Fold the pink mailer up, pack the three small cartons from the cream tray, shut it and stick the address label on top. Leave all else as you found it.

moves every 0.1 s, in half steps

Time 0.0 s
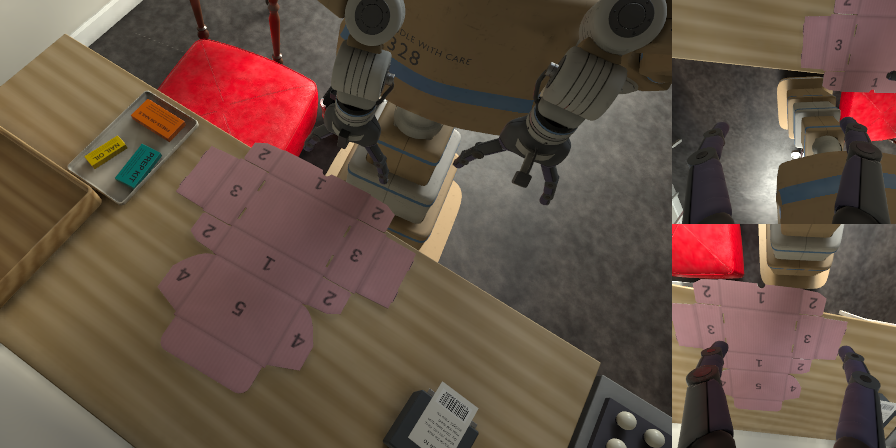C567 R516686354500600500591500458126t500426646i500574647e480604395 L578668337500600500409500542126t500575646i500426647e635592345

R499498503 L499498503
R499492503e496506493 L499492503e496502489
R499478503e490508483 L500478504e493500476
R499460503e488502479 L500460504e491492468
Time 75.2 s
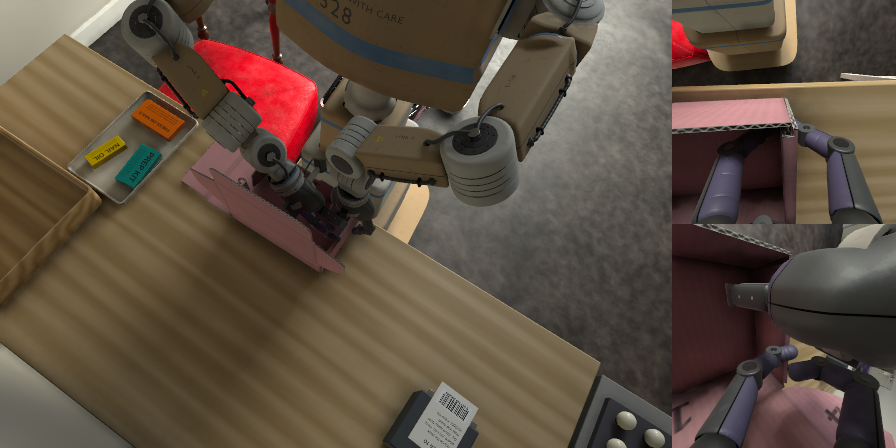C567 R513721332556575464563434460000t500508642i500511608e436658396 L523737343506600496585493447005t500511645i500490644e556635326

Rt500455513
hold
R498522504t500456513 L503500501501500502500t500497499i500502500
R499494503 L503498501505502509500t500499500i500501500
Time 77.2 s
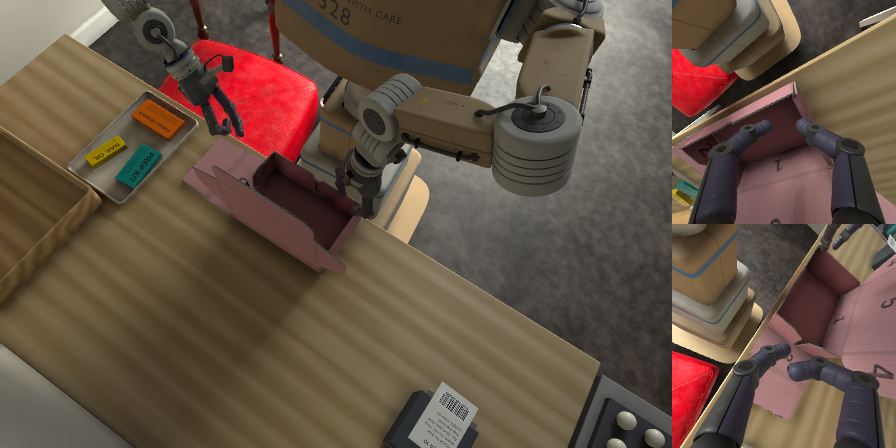C567 R462711387554576465486467407000t500500647i500511608e400648459 L520715349486599499545506411027t500522646i500478647e567619322

R484542606525536483500 L492500526495570519500
R499550607525536483500 L492500526495572519500
R509556605525534483500 L491500524495572519500
R516558601525534483500 L491500524495570519500
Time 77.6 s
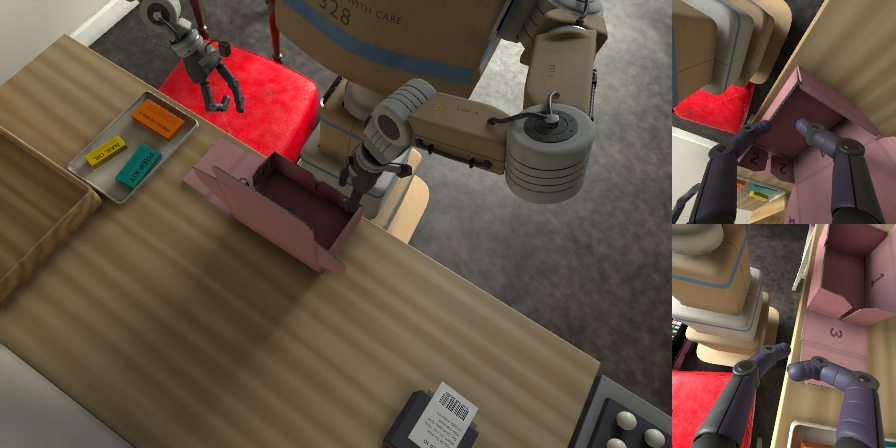C567 R460721408554576465460487409000t500500647i500511608e403643479 L517715354475597506496505400027t500522646i500478647e571620320

R517552591524532486500 L489502525495568519500
R511530556 L488508523496562516500e512518493
R505508520505506497500 L489518520496550514500
L486528515497534511500
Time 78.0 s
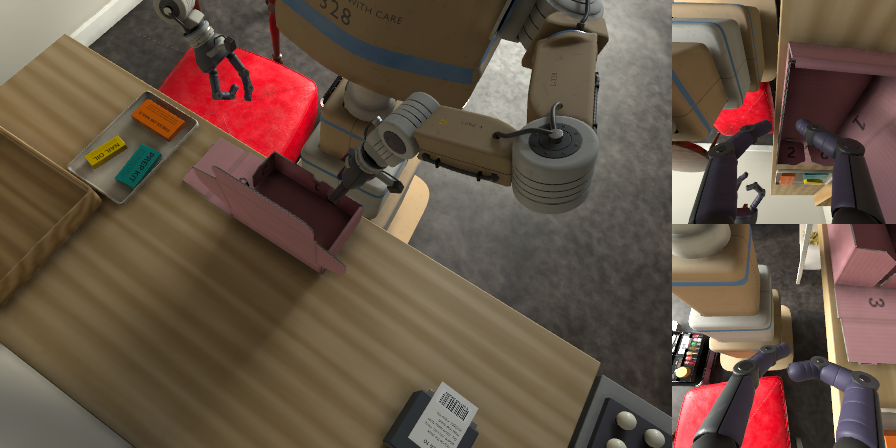C567 R462728420554576465446500416000t500500647i500511608e405641485 L514717359468594515454499411027t500522646i500478647e574625319

L486538515499520505500
L483546514
L485544511
L494526506
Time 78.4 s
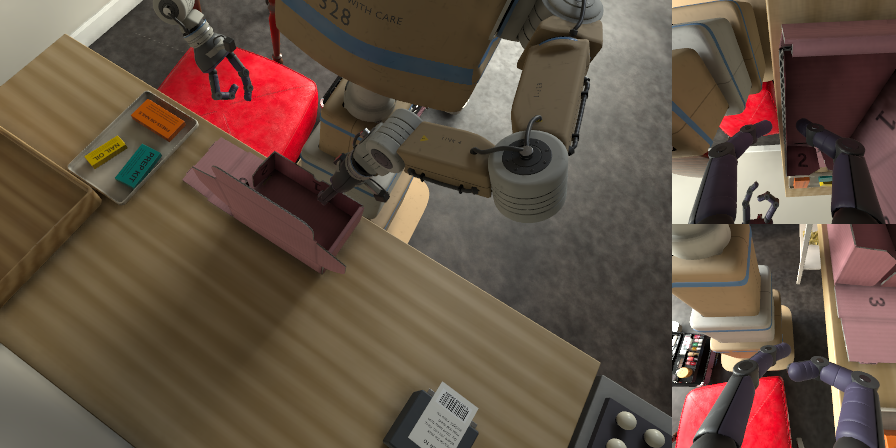C567 R462728420554576466446500416000t500500647i500511608e405641485 L511725361468593518446497416027t500522646i500478647e570633319

L501508502
hold
L503498501
Rt500498500i500500501
Rt500485505i500505515
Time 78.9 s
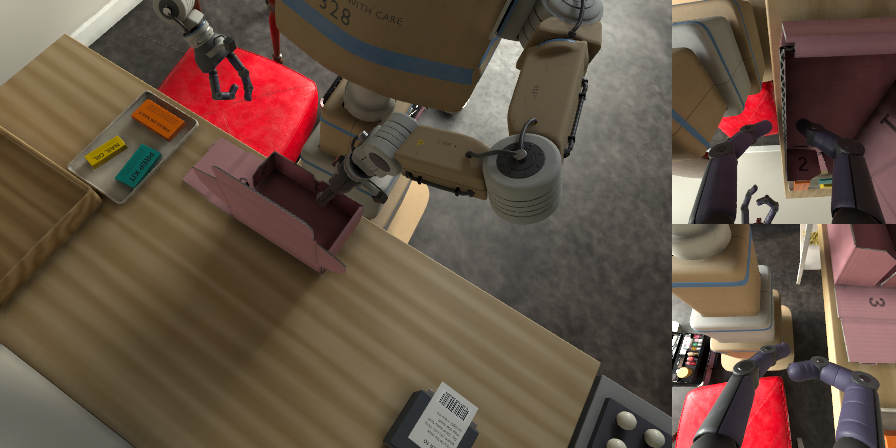C567 R462728420555576466446500416000t500500646i500511609e405641485 L510728362467593518446497416027t500522646i500478647e569634319

Rt500460507i500525534
Rt500439502i500550537
Rt500441495i500553524
Rt500461492
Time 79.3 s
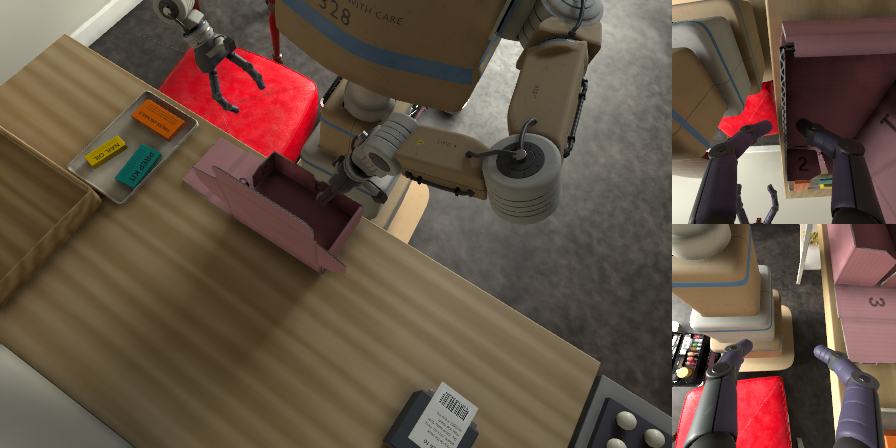C567 R462728420555576466446500416093t500443652i500553648e405641485 L510728362467593518446497416027t500522646i500478647e569634319

Ri500521498
Ri500509498
hold
hold
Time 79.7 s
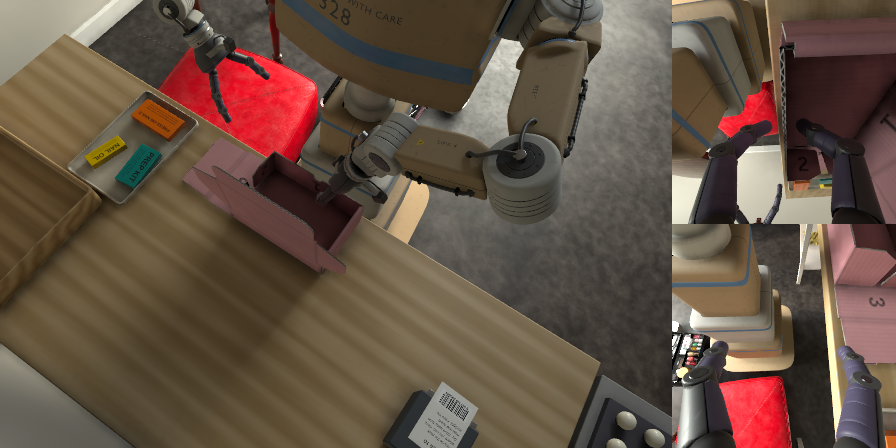C567 R462728420555576466446500416126t500426646i500573647e405641485 L510728362467593518446497416027t500522646i500478647e569634319

hold
R505498497t500512501i500488500 L504496500501502502500t500495500i500505500
R506500494498502501500t500513500 L505496497
R505500493t500512500i500489500 L505498497502502499500t500495500i500505500
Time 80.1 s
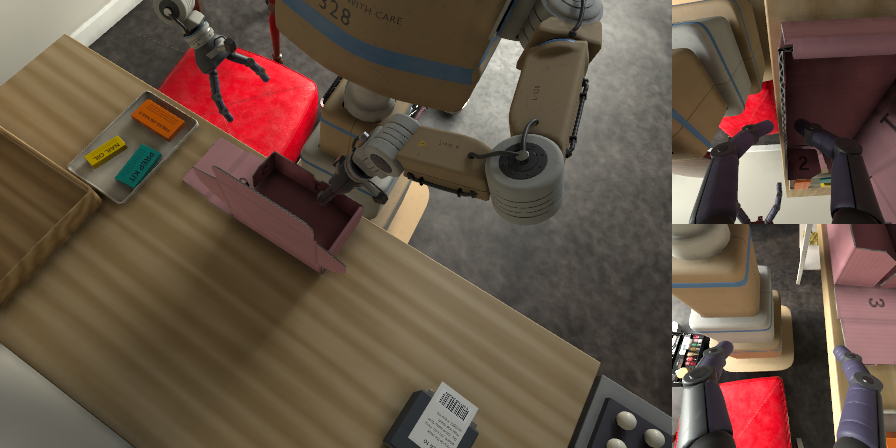C567 R462728420554576465446500416113t500435647i500564647e405641484 L510727362467593518446497416021t500519646i500481647e570634319

R501500495t500507499i500489499 Lt500495500i500505500
R500500496t500505500i500489500 Lt500495500i500505500
R500500496t500505500i500489500 Lt500495500i500505500
R499500494t500506500i500495500 Lt500495500i500505500
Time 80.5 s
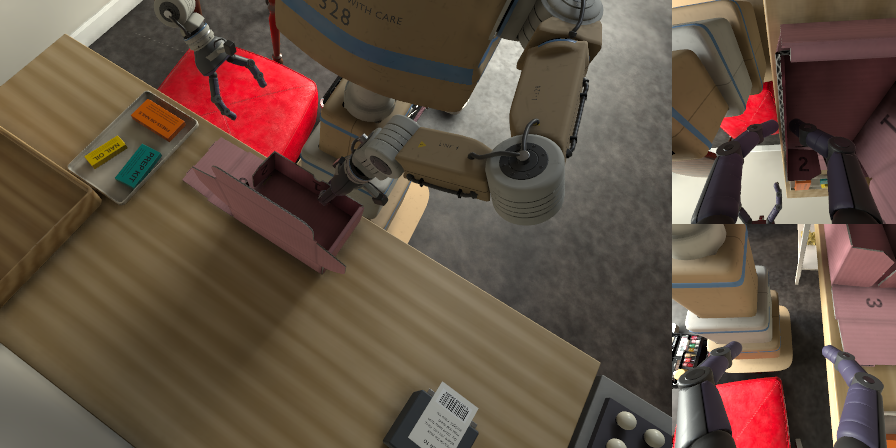C567 R462729418554576465446500416093t500443646i500552647e405642484 L510728361468593519445498416010t500513646i500487647e570634319

R497502495t500507500i500496500 Lt500495500i500505500
R498506497t500501500i500496500 L501492497505500497500t500495500i500505500
R501510497t500508501i500480499 L498482492514500492500t500495500i500505500
R501518497t500502500i500499500 L492470486520500486500t500499500i500501500
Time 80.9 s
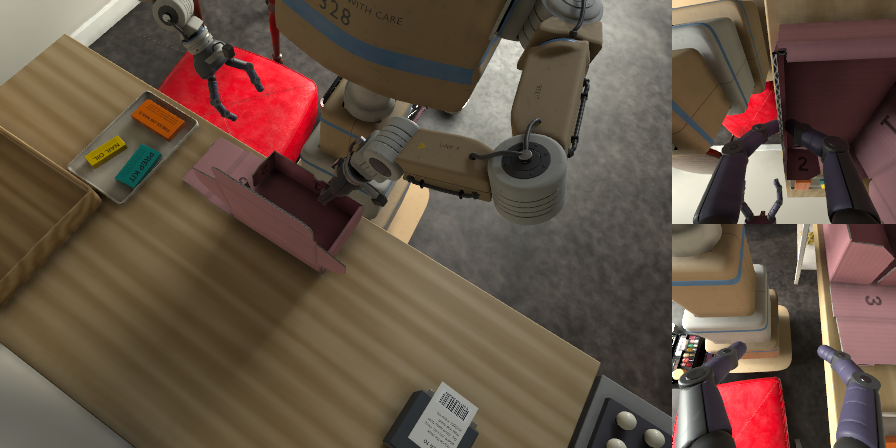C567 R461731417554576465446500416081t500448646i500545647e404643483 L510726361470593523445503416001t500508646i500491647e571633319

R500526496t500503500 L490460483525500483500t500490495i500516492
R497526495 L489458481527500482500t500480488i500530481
R494518490 L489462481527500482500t500473482i500539472
R489506481 L490470483523500487500t500475483i500537473
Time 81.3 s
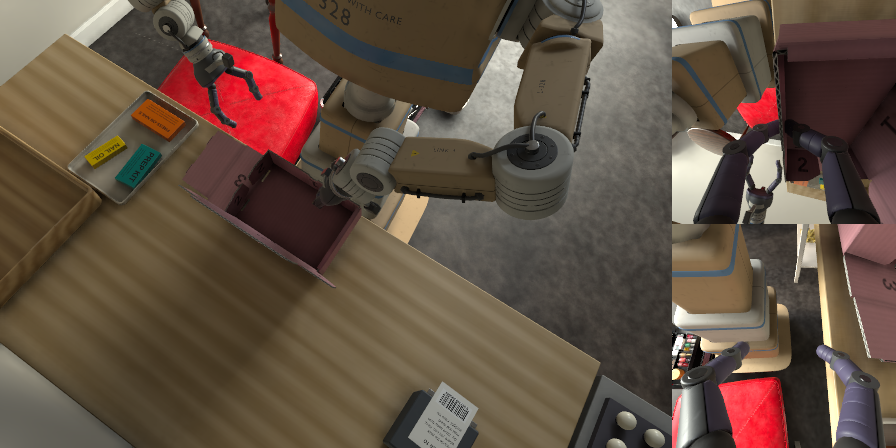C567 R460736416554576465446500416080t500451646i500547647e404647480 L508719357481590539447525419000t500506645i500493646e570629320

R483500470 L492476486517500490500t500475484
R477496460 L497484490512500493500
R473496456e493510467 L500490496
R475498459 L503498501498500501500
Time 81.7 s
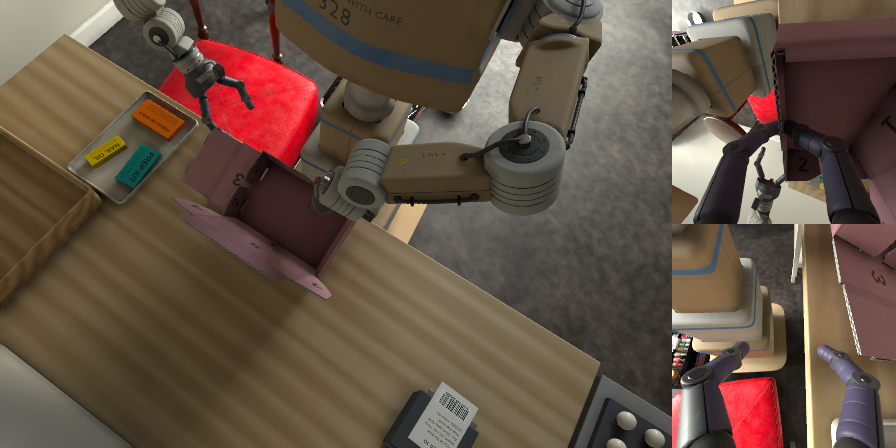C567 R456736409554576465446500416080t500451646i500548647e403649476 L506715355486587548449535422000t500505645i500493646e567629320

R481498467 L507506508493500504500
R490498483 L513520515483500510500
R496496493 L518530524475500517500e518506492
L520538528470500520500e512508493
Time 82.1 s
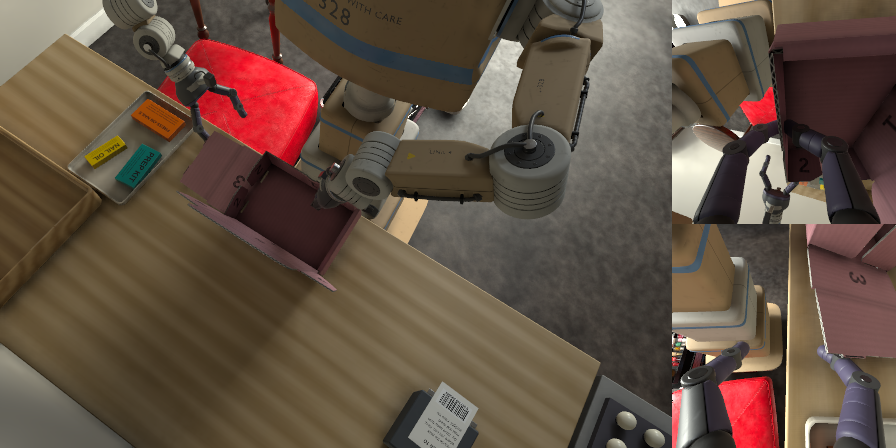C567 R452736404554576465446500416080t500451646i500548647e402650473 L508720357481590538447523418000t500505645i500493646e570629319

R503494501 L518540524470500520500
R502492499 L515538522471500519500
R503486498 L512532516477500516500
R514458492 L507516508487500510500
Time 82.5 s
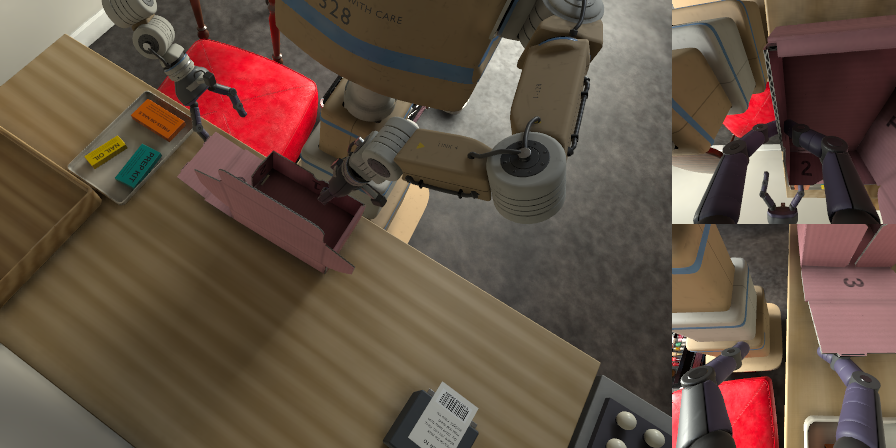C567 R452735403554576465445500416080t500451646i500548647e402650473 L510727361469593520445500416000t500505645i500493646e570633319

R524430486497496502500 L505508504
R531426482484480504500
R532436479470464508500
R530454476460456511500i500501500
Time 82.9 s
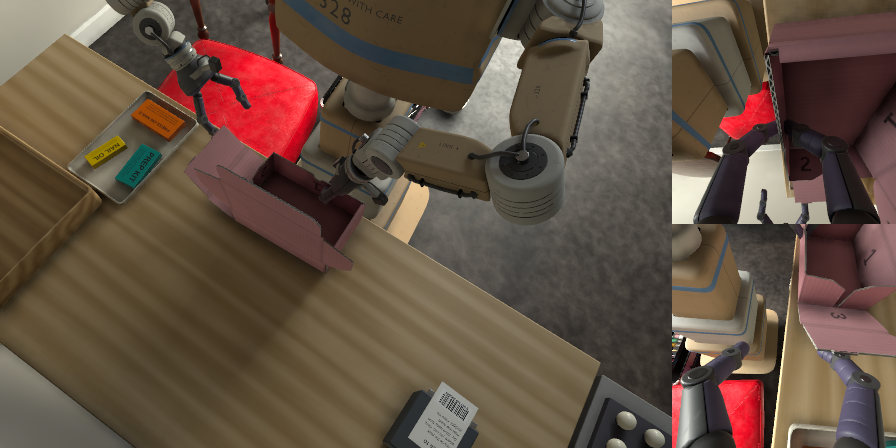C567 R457722400556574464456489411080t500451646i500548647e402646473 L510728361467593518445497416000t500505645i500493645e570634319

R530466472457454513500
R531476469456456516500
R531484466456456516500
R532490463456456516500
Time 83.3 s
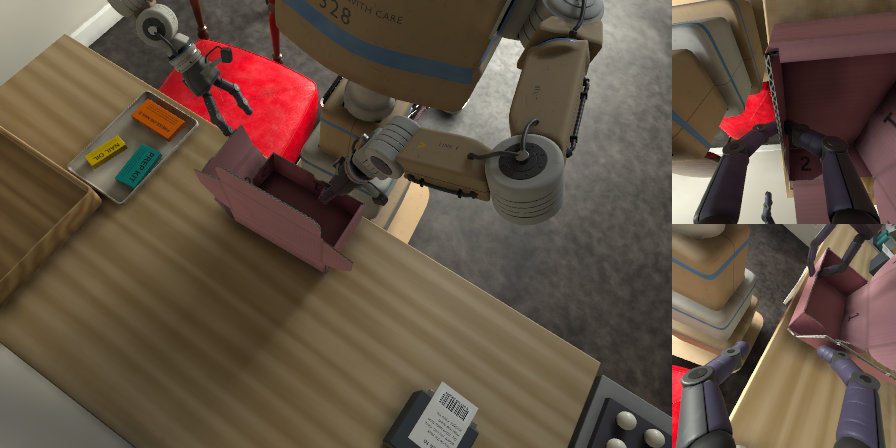C567 R463717394561569460488458410080t500451646i500548647e401648470 L510728361467593518445497416000t500505645i500493645e570634319

R533494461455458519500
R530498460456458520500
R530500460455458521500i500502500
R525502458455458521500e500518456
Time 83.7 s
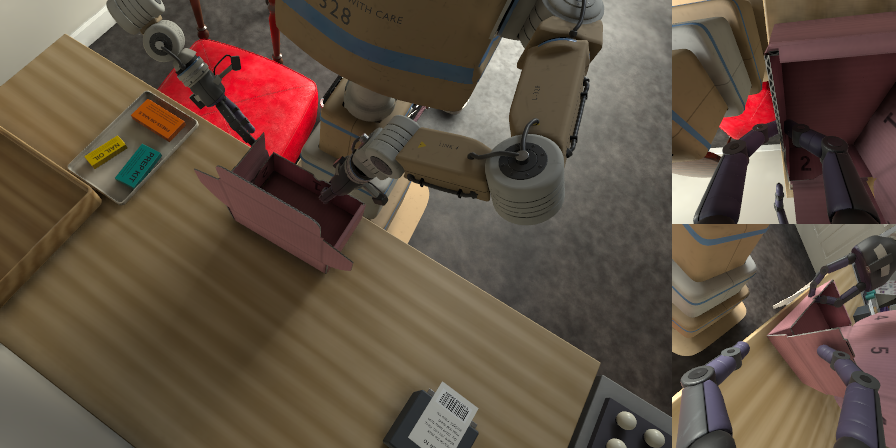C567 R469716385564564458520433428080t500451646i500547647e401654462 L510728361467593518445497416000t500505645i500493645e570634319

R523504459455460521500
R522504458458462524500
R525504458462464526500
R519502473476476518500
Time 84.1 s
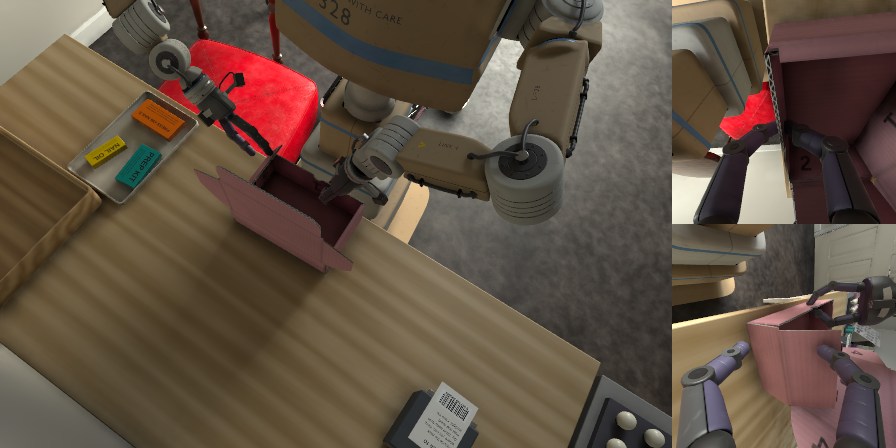C567 R473718376566562457548422460080t500451646i500547647e402657453 L510728361467593518445497416000t500505645i500493645e570634319

R510500490491490508500
Ri500503500
hold
R506500499501500502500t500505500i500496500
